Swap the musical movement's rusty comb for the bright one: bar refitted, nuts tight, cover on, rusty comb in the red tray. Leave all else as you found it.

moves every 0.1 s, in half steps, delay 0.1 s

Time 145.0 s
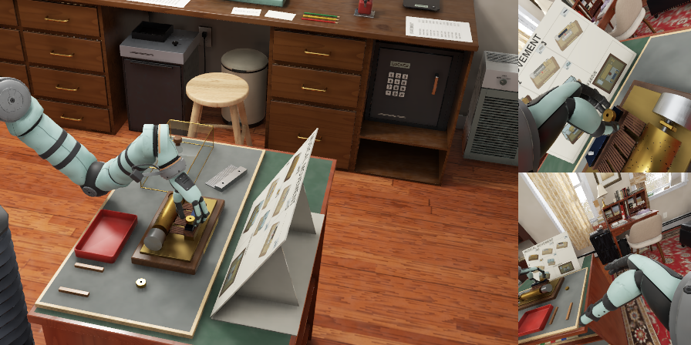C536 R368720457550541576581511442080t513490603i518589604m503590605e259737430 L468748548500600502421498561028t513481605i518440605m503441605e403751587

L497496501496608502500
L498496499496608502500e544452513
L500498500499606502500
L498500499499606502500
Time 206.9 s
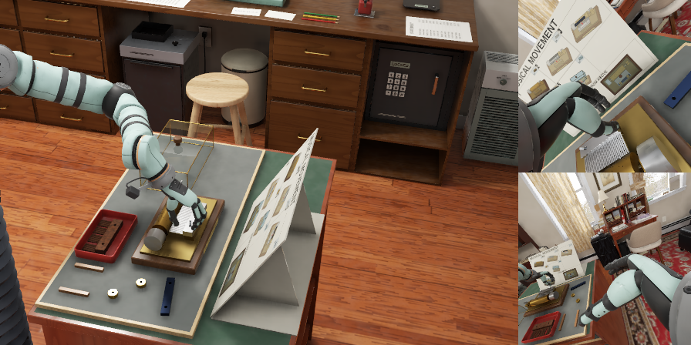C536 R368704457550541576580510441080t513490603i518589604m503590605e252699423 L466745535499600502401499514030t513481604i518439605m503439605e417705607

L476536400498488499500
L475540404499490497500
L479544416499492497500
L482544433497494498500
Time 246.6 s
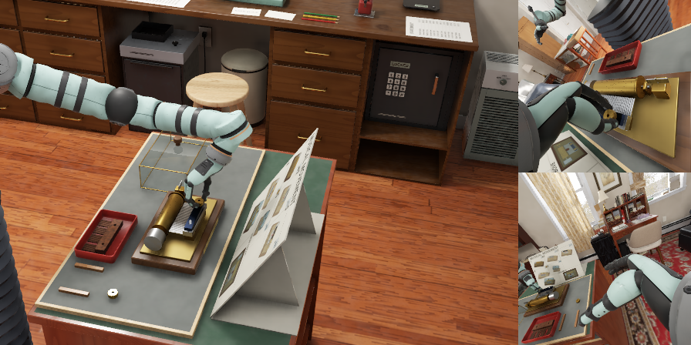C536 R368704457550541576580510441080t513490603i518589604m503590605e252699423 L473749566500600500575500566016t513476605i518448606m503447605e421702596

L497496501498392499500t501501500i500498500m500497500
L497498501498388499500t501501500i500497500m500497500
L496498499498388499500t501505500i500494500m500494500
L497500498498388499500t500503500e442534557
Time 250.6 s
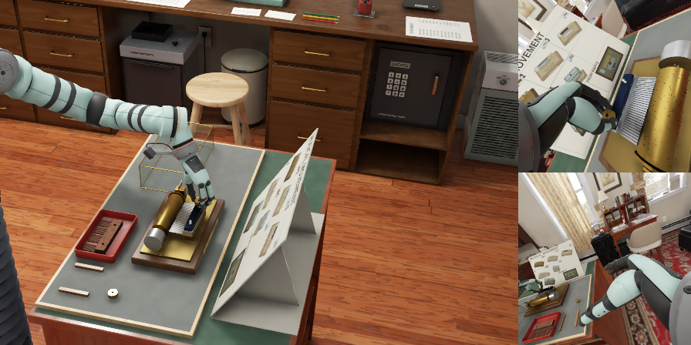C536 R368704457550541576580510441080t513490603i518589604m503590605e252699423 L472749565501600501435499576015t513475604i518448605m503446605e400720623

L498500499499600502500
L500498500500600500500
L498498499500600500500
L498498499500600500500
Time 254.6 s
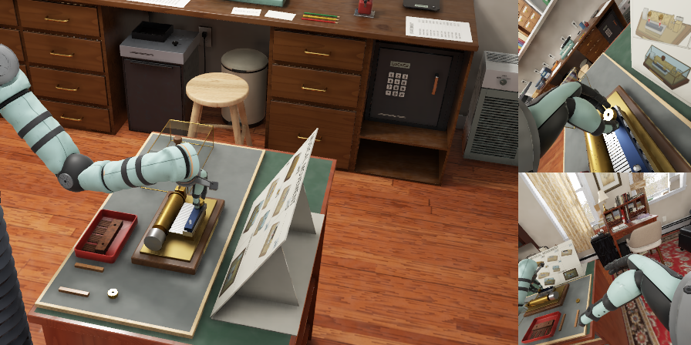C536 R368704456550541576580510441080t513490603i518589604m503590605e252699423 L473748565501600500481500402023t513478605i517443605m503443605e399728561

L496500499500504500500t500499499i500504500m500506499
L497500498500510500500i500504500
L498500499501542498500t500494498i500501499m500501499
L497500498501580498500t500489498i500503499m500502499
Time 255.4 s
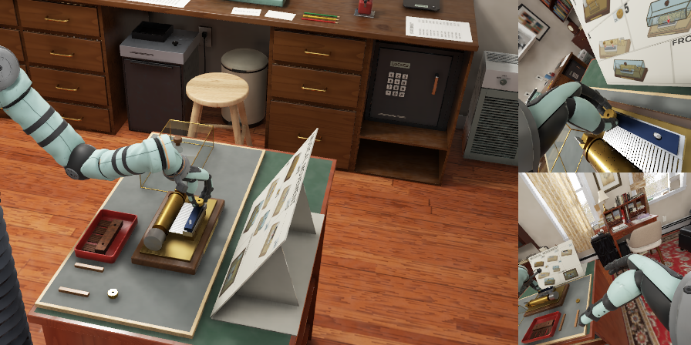C536 R368704456550541576580510441080t513490603i518589604m503590605e252699423 L473748565501600501421501439016t514475605i518446605m503447605e396735586

L496500499499600502500
L496500499499600502500
L496500499499600502500
L497500498498600499500
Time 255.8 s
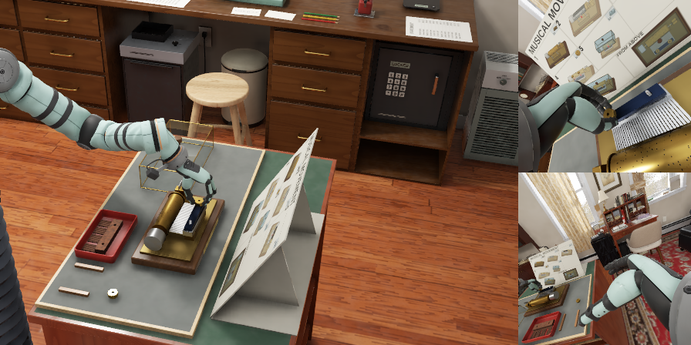C536 R368704457550541576580510441080t513490603i518589604m503590605e252699423 L472749565500600501401500510015t514474604i518446605m504447605e397729612

L497500498498600499500t498489497
L497500501499600502500e519464522
L498500499499600502500
L498500499499600502500e538474472
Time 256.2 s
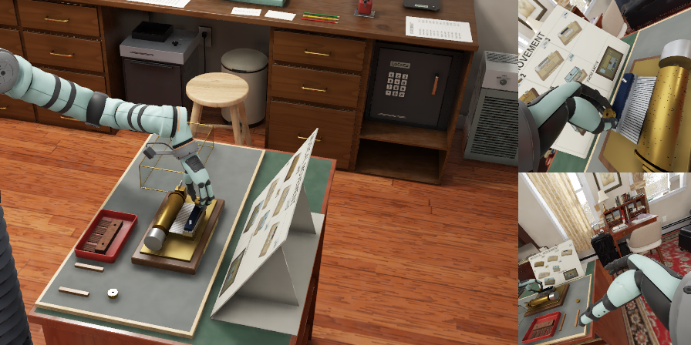C536 R368704457550541576580510441080t513490603i518589604m503590605e252699423 L472749566500600501435499576016t513474604i518446605m504446606e400720623

L498500499499600502500
L498500499500600500500
L497500498500600500500t501488497
L497498498500598500500
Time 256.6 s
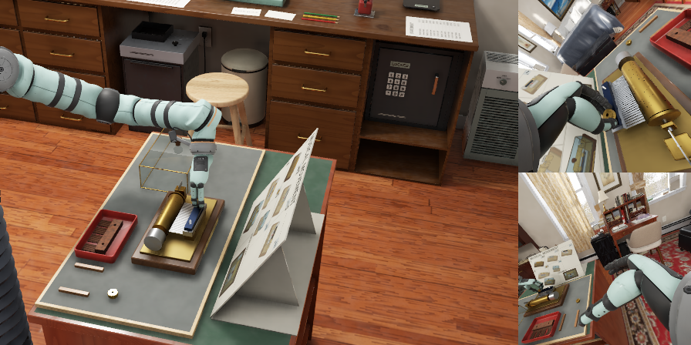C536 R368704457550541576580510441080t513490603i518589604m503590605e252699423 L472749566501600500506500600016t512475604i518447605m504446605e409713615

L494498498503598499500
L492498497503592499500
L492496497503558499500
hold
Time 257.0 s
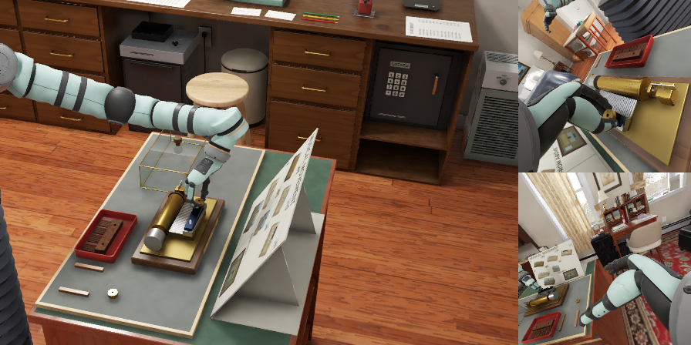C536 R368704457550541576580510441080t513490603i518589604m503590605e252699423 L472749566501600499566500575016t513475605i518447605m504447605e420703598

hold
hold
L491496499500498500500t500493498i499503499m500502499
L491496499500488500500t501500500i500501500m500501500
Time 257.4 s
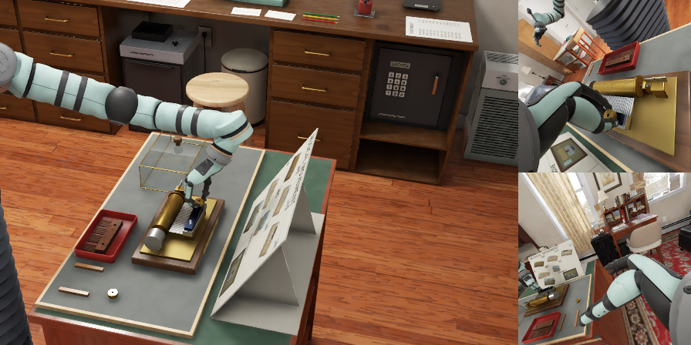C536 R368704457550541576580510441080t513490603i518589604m503590605e252699423 L473749566500600500578500563016t514476605i518447605m504447605e421701595

L492496497501450498500t500501500i500499500m500499500
L494494498501410498500t500501500i500498500m500498500e463544576
L496496502500392500500t500501500i500497500m500497500
L496498502498388499500t500501500i500497500m500496500
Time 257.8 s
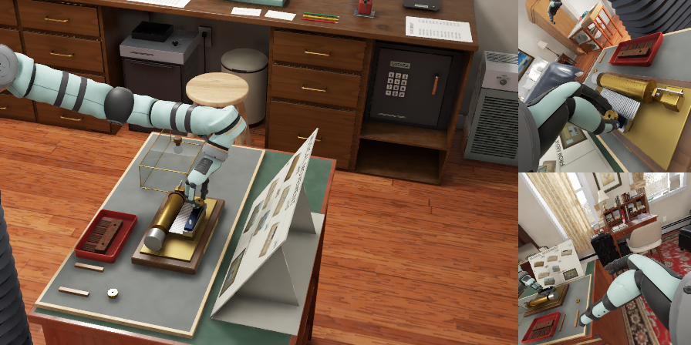C536 R368704456550541576580510441080t513490603i518589604m503590605e252699423 L472748565501600501550499586020t514479605i518446605m504447605e417707605

L497500501498388499500t500504499i500496500m500495500
L498500499498388499500t499503499e444536559
L499500497498388499500t499501499
L499500497498388499500e461526526
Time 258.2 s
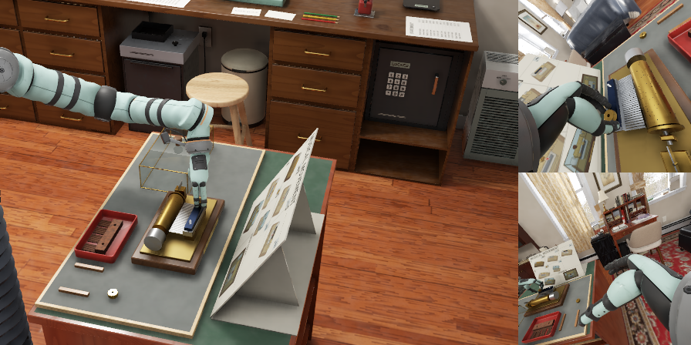C536 R368704457550541576580510441080t513490603i518589604m503590605e252699423 L472748566500600501468499595027t513481605i518442605m504442605e404715621

L498500496498388499500
L498502496498388499500e483534479
L501502496500388500500
L499502494500388500500
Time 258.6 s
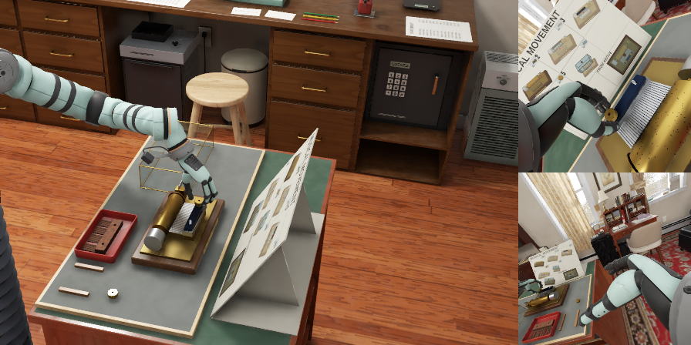C536 R368704457550541576580510441080t513490603i518589604m503590605e252699423 L472748566500600500408500539027t513481604i518441605m504441605e398721622

L499500494501388498500e505546407
L501500496503388499500
L499502497503388499500i500499500
L498504496503386499500
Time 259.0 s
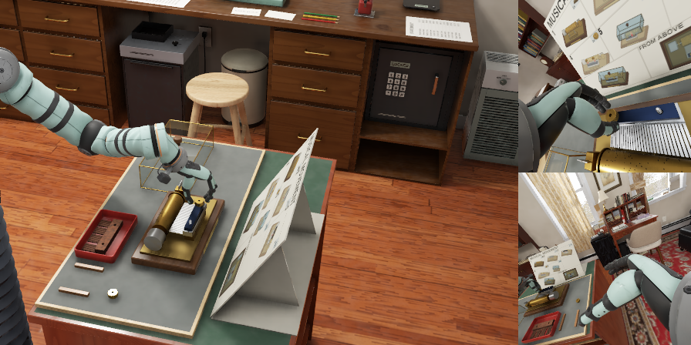C536 R368704457550541576580510441080t513490603i518589604m503590605e252699423 L473748566500600498410499456027t513481604i518441605m504441605e399732600

L495504497503386499500
L493504496504396501500e513460369
L493504493506438502500e514464425
L493502493504480501500
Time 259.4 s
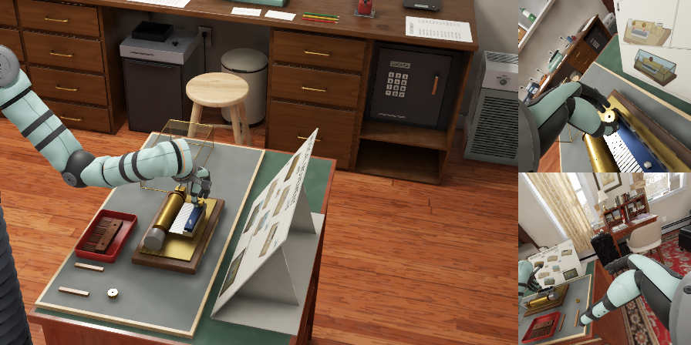C536 R368704456550541576580510441080t513490603i518589604m503590605e252699423 L473748566501600498464498407028t513481604i518440605m504441605e399730565

L496500499503496499500
hold
Lt500498500i500501500m500503500
Lt500496500i500503500m500505500
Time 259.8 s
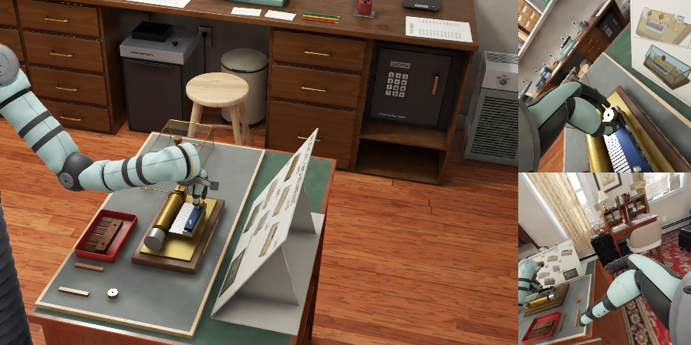C536 R368704457550541576580510441080t513490603i518589604m503590605e252699423 L473749566500600500481500402028t513481604i518440605m504441605e399728561

L497500498500502500500t500496500
Lt500496500i500504500m500505500
L497500501500502500500t500496500i500503500m500505500
Lt500501500i500504500m500505500
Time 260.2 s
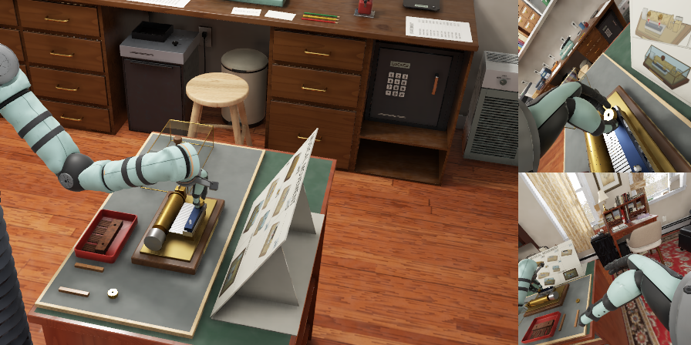C536 R368704456550541576580510441080t513490603i518589604m503590605e252699423 L473748565500600500480500402020t513477604i518443605m504446605e399728561

L497500498501510498500m500500499
L497500498501544498500i500504500m500499499e494526559
L497502498500580500500t500496499i499500500m500502499
L497500498500596500500t501492498i499503499m500505499
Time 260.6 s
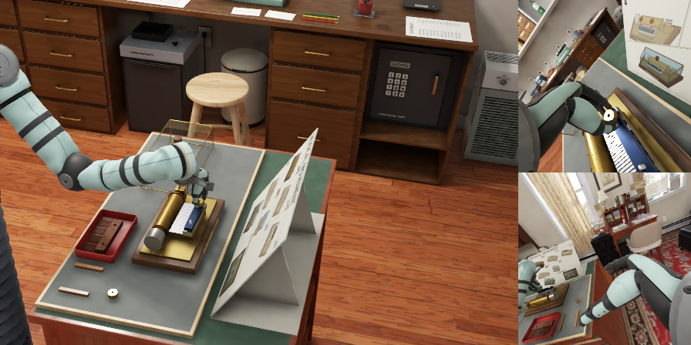C536 R368704457550541576580510441080t513490603i518589604m503590605e252699423 L473748566501600500466500406019t513479604i518446605m504447605e397731565

L496500499500600500500t501487497i499505498m500506499e499514651
L496500499500602500500i500507497
L495500497500602500500t499488497i500507498
L495500497499600502500t498489497m500505498
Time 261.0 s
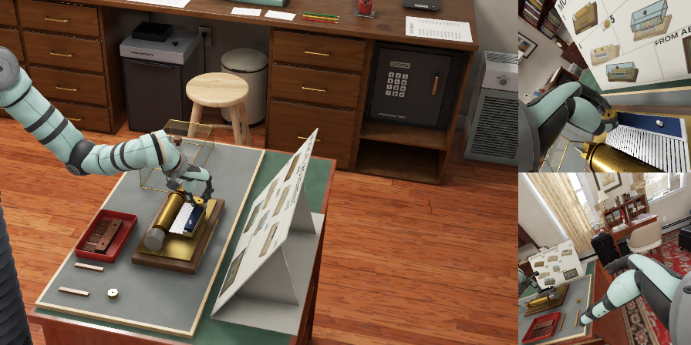C536 R368704457550541576580510441080t513490603i518589604m503590605e252699423 L473749566501600501411501455016t515476604i517447605m503449605e395736592

L496500499499600502500
L496500499499600502500t498491498
L496500499499598502500e509444583
L496500499497598501500
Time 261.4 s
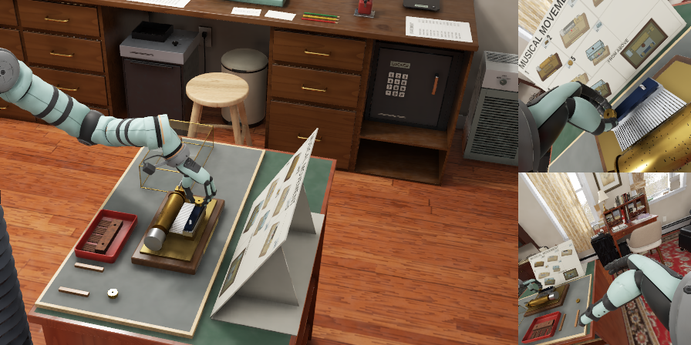C536 R368704457550541576580510441080t513490603i518589604m503590605e252699423 L473749565501600501404500530015t514475604i518446605m503448606e396728615

L497500501497600501500e519464525
L497500501499600502500m501508497
L498500499499598502500e539474474
L498500499499598502500
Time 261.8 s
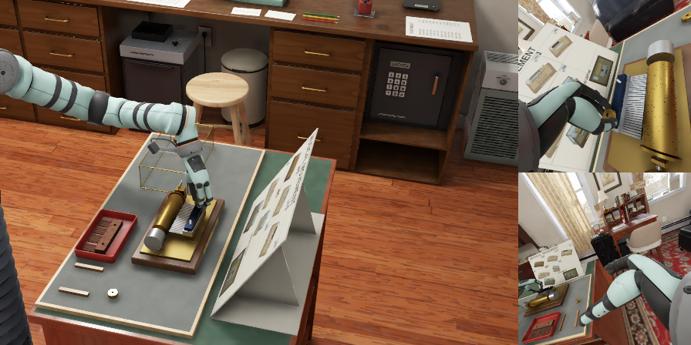C536 R368704457550541576580510441080t513490603i518589604m503590605e252699423 L472749566501600501451500587015t513475604i518446605m502447606e401718622

L497500501499600502500
L497498501500600500500
L496498499501600498500
L494498498503598499500t498490497
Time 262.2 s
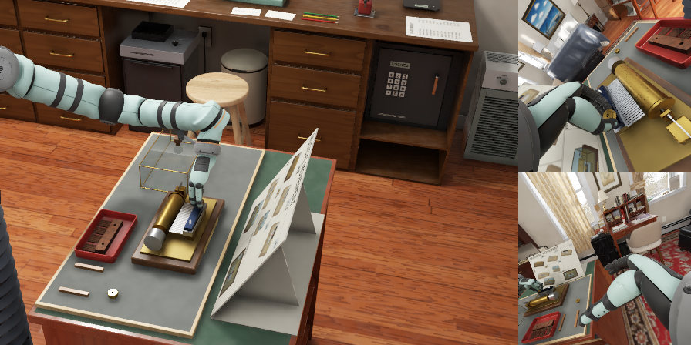C536 R368704457550541576580510441080t513490603i518589604m503590605e252699423 L472749566500600500516500599015t513475604i518447605m503448606e412711611

L493496500503590499500
L493496500502556501500
L493496500503520499500
Lt499491498i500504499m501506498
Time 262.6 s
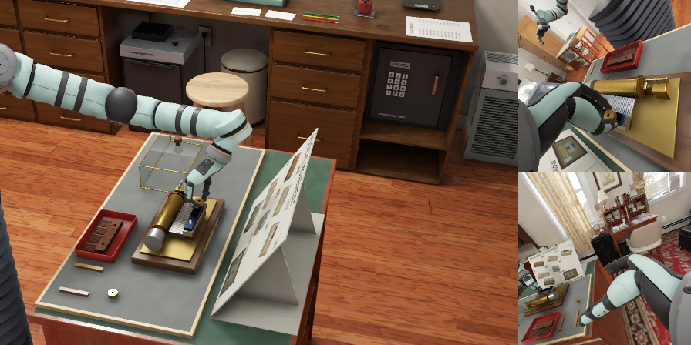C536 R368704456550541576580510441080t513490603i518589604m503590605e252699423 L472749566500600499577501564016t512476604i518447605m503448605e421702595

Lt498493498i500503499m501505498
Lt499495498i500502499m501504498
L491496499500496500500t500498499i500501499m500502499
L491496499500488500500t500501500i499500500m499500500
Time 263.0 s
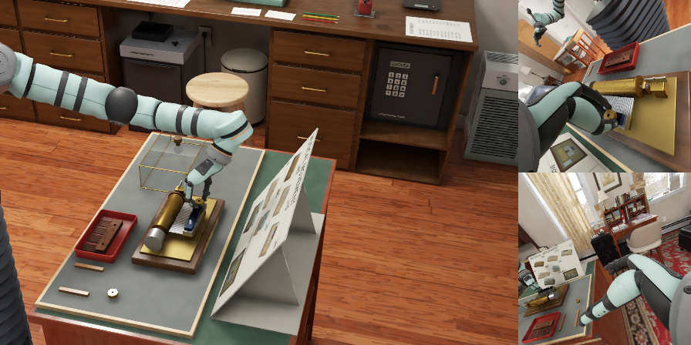C536 R368704457550541576580510441080t513490603i518589604m503590605e252699423 L473748566500600500578500563016t512476604i518447605m503448606e421701595

L493496500500450500500t500501500i500499500m499499500
L496494499501410498500t500501500i500498500m500498500e463544574
L497496501499392497500t500501500i500497500m500497500
L497498501498388499500t500503500i500496500m500496500
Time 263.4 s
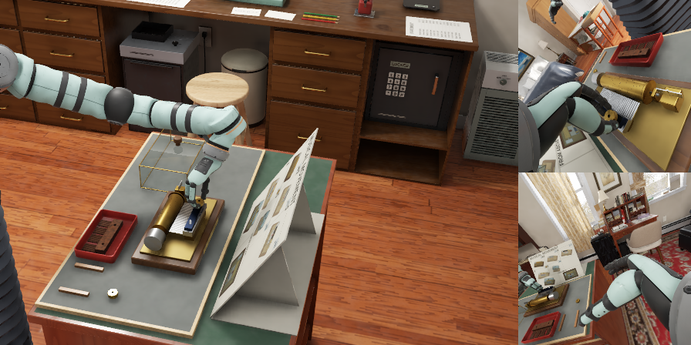C536 R368704456550541576580510441080t513490603i518589604m503590605e252699423 L472748565500600501550499587020t512479604i518446605m502447606e417707605

L497500501498388499500i500497500
L497500498498388499500t500502500m500496500e444534559
L498500496498388499500
L498500496498390499500i500499500m501498499e459528525
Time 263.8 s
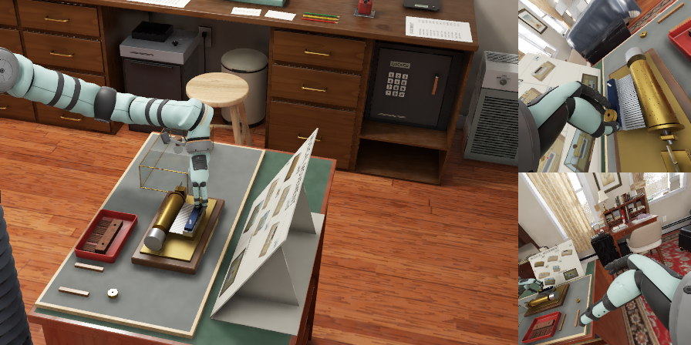C536 R368704457550541576580510441080t513490603i518589604m503590605e252699423 L472748566500600501468499595026t512481604i518442605m502443606e404716621

L498500496498390499500
L498502496498388499500i500499501m501499500e482534481
L499502494498388499500
L499502494500388500500
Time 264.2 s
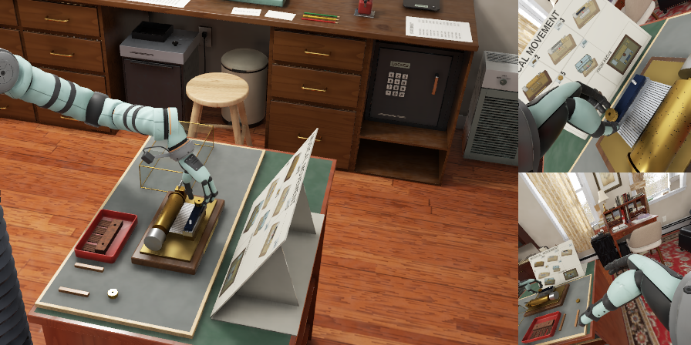C536 R368704457550541576580510441080t513490603i518589604m503590605e252699423 L472748566500600500408500539028t512481604i518441605m503441605e398722622

L499502494501388498500e504546404
L501500496501388498500t500499500
L498502496502386501500
L496504495503386502500
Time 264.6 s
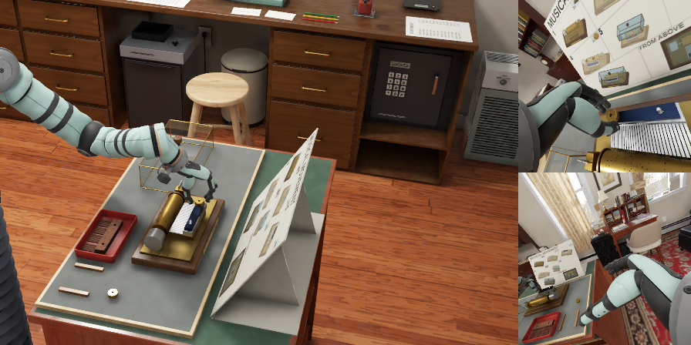C536 R368704457550541576580510441080t513490603i518589604m503590605e252699423 L473748566501600498410500456028t512481604i518441606m504440606e399732599

L496504495504388501500
L495504497504398501500e516460376
L493504496504438501500
L493502493
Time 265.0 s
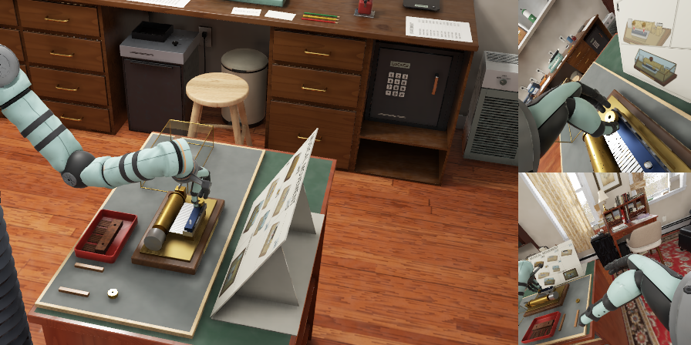C536 R368704456550541576580510441080t513490603i518589604m503590605e252699423 L473748566500600498472498404028t512481604i518441606m504440606e399730565

L495500497503496499500
hold
hold
Lt500497500i500504500m500503500
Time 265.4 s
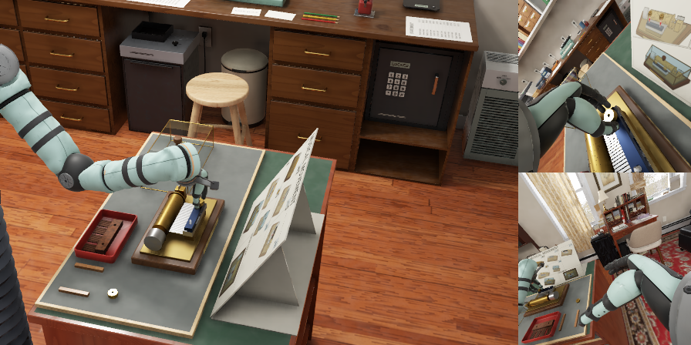C536 R368704457550541576580510441080t513490603i518589604m503590605e252699423 L473748566500600499481499402028t512481604i518441606m504440606e399728561

L497500498501502498500t500495500i500506500m500506500
Li500507500
L497500501500502500500t500495500i500507500m500506500
L496500499500504500500t500501500i500502500m500506500
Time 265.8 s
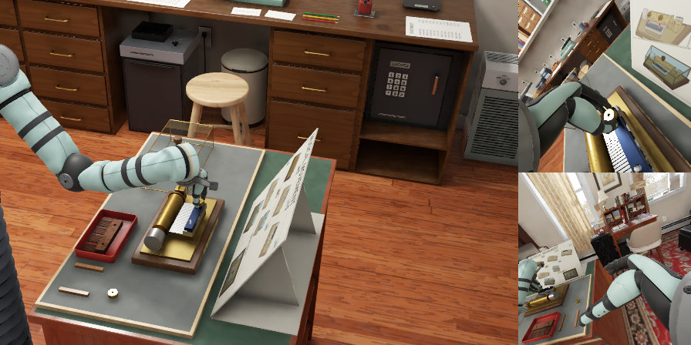C536 R368704456550541576580510441080t513490603i518589604m503590605e252699423 L473748566501600500481500402020t512477605i518445606m504445606e399729561

L497500498500510500500i500501499m500506500
L498502499500546500500t501496499i500506498m500501499
L498502499500586500500t501491498i499509498m500501498
L495500497500602500500t501486497i499510498m500502498e496528649
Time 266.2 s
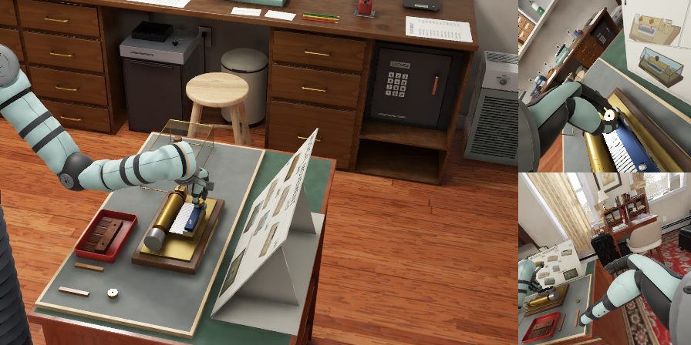C536 R368704456550541576580510441080t513490603i518589604m503590605e252699423 L473748566501600500465500406018t512479605i518447606m503449606e398731566

L495500497500606500500t500485496i499510497m500504498
L494500498500608500500
L494500498500608500500
L494500498499608502500
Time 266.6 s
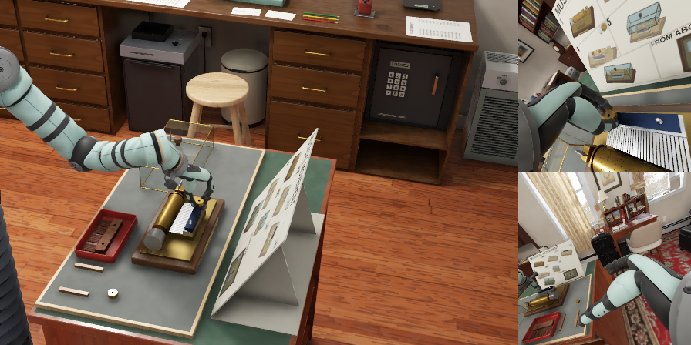C536 R368704457550541576580510441080t513490603i518589604m503590605e252699423 L473748565501600501409501460015t514476604i518448606m503448605e396735596

L494500498499608502500t499488496i499511496
L496500499499608502500
L496500499499606502500
L497500501497606501500e513462531
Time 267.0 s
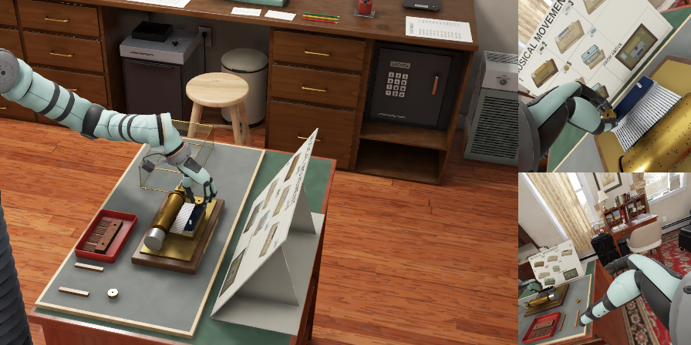C536 R368704457550541576580510441080t513490603i518589604m503590605e252699423 L473749565500600501408500539015t513475604i518447606m503447605e397725619

L497500501497606501500t498489497i500512496m501506498
L497500501500606500500e539472478
L497498501500606500500
L499498502499606502500
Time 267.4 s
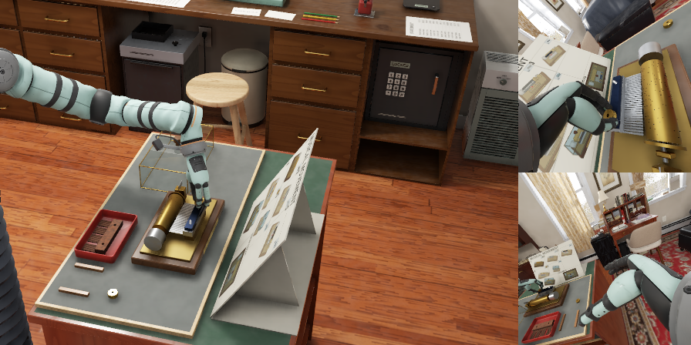C536 R368704457550541576580510441080t513490603i518589604m503590605e252699423 L472749565501600501465499594015t515475604i518448606m503447605e403717621

L499498502499608502500t495490497i499510497
L497498501500608500500
L498496499501598498500t493490497
L498494499501560498500
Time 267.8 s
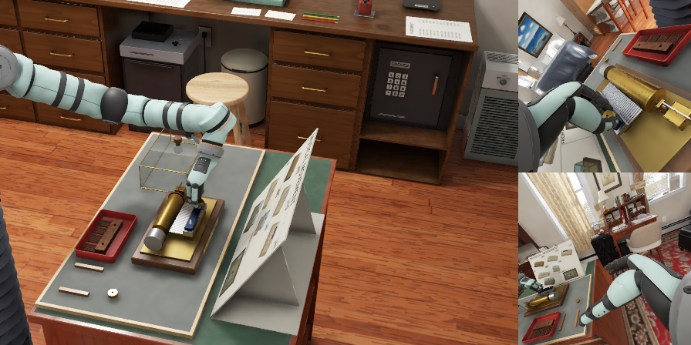C536 R368704457550541576580510441080t513490603i518589604m503590605e252699423 L472749566500600499544500590013t516474604i518450606m503447606e415708607

L498494499502522501500
L499496497
Lt491492497m501508497
L498496496
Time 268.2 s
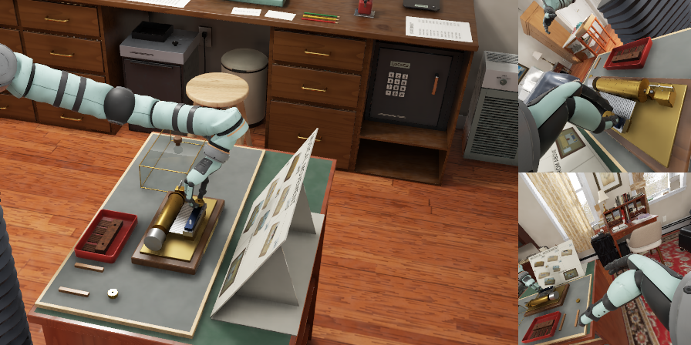C536 R368704457550541576580510441080t513490603i518589604m503590605e252699423 L472749566500600500567500574012t517473604i518451605m503447606e419704600

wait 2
Lt493493498i499505499m500506498
Lt498498499i500502499m500502499
Lt500501500i500499500m500499500
Lt500501500m500499500
Lt499502500i500499500m500498500
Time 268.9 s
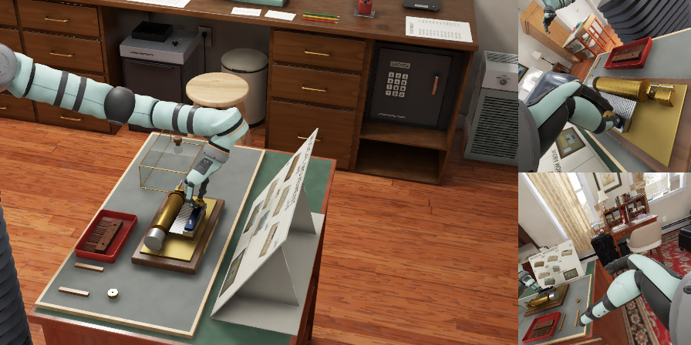C536 R368704457550541576580510441080t513490603i518589604m503590605e252699423 L472749566500600500567500574014t519474604i518449606m504446606e419704600

Lt498503500i500498500m500498500
Lt498506500i500493499m500494499
Lt496510500i499488499m500493499
Lt496507500i499488499
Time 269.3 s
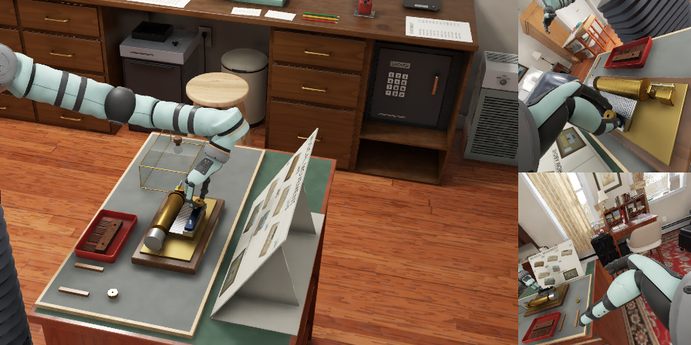C536 R368704457550541576580510441080t513490603i518589604m503590605e252699423 L472748566500600500567500574023t517479604i518445605m504442605e420704599

Lt497503500i499494500m500497500
Lt498500500i500500501
Li500502500
Li500502500
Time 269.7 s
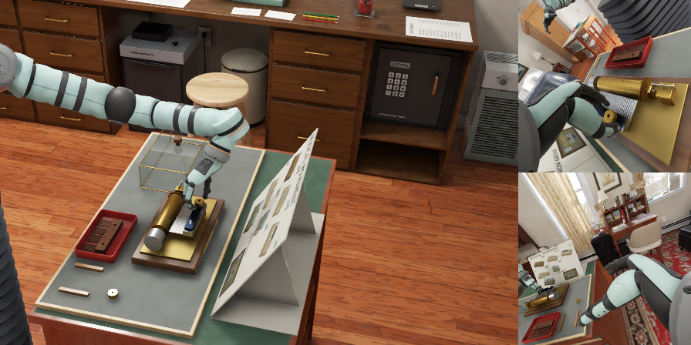C536 R368704457550541576580510441080t513490603i518589604m503590605e252699423 L472748566500600500567500574034t514484604i518436605m504438605e420704599

hold
hold
L494478498501498498500
L490460493501492498500
L475458469498476499500
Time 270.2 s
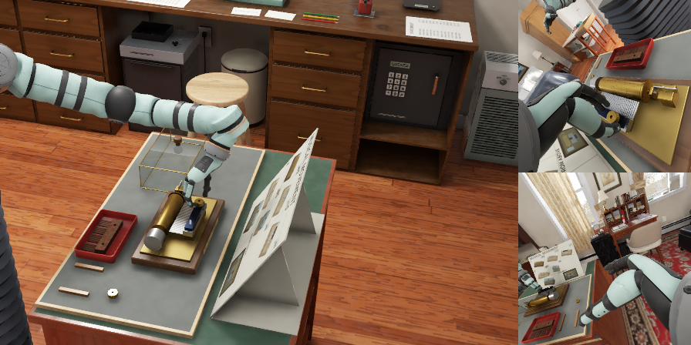C536 R368704457550541576580510441080t513490603i518589604m503590605e252699423 L472745565500600500566500575033t513483604i518438605m504438605e420703600

L457464442498456499500e477530538
L445480427500440500500e464548536
L441494419499430502500e458554534
L443502420497424501500e457552529
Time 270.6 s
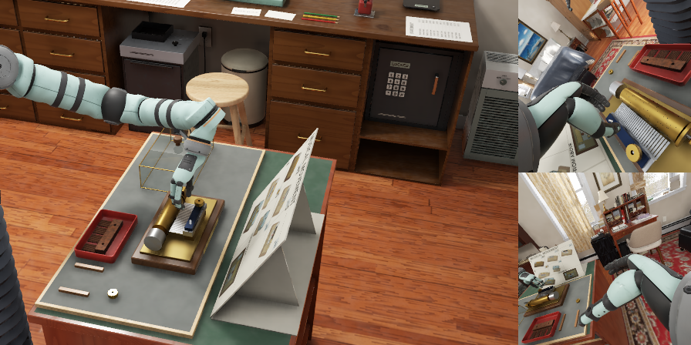C536 R368704457550541576580510441080t513490603i518589604m503590605e252699423 L465739555501600501541499591033t513483604i518438605m504438605e414709608

L446508423497422501500e459548521
L450510428497422501500e463544512
L450514430497424501500e467542499
L451516429497424501500e471542485
